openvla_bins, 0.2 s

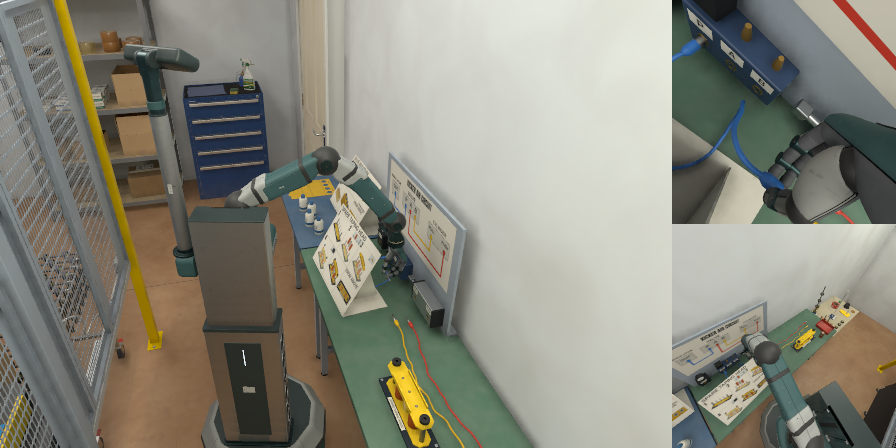R 201 190 1807, -52 79 32, 82 36 44, 9, tips 16 36 123, 23 60 125, 7 60 124. Base. Camera 1234, 0 -86 -52

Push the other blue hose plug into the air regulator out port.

128 128 128 128 128 128 0 128 128 128 128 128 128 128 128 128 153 128 124
